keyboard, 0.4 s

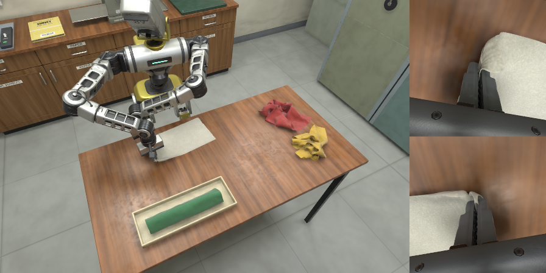R -238 1005 722, 3 100 2, -86 3 -50, 2. L -289 1006 822, 5 100 2, 86 -5 51, 2. Base. Camera 1845, 0 76 65, 100 -1 0

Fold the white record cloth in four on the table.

R> d14 r44 w8 x2 L> d14 r43 w8 j1 x2
